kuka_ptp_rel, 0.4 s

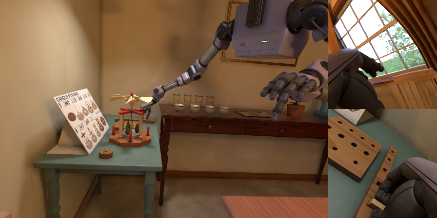R joints -2 46 50 72 -27 -22, 340 -689 46, 1 5 -100, 93 -38 -1, 19, tips 15 30 124, 22 64 125, 5 64 126, -11 41 66, -27 38 60. L joints -36 22 134 -29 -33 59, 388 333 342, 61 -1 -79, -77 -26 -59, 96, tips 15 12 123, 26 -105 124, 5 -106 125, -16 -106 122, -40 -102 103. Torso joints 679. Base. Camera 838 613 406, -44 -87 -20, -90 44 7

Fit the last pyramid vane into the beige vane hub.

R: PTP_REL {A1 0.13, A2 -0.19, A3 -0.15, A4 -0.12, A5 0.07, A6 -0.09}
R: GRIP(17.5)
R: SET_thumb({thumb_x 0.0, thumb_y 1.0, thumb_z 0.0})
R: SET_middle({middle_x 0.0, middle_y -1.0, middle_z 0.0})
L: PTP_REL {A1 0.00, A2 0.06, A3 -0.01, A4 -0.03, A5 -0.01, A6 0.07}
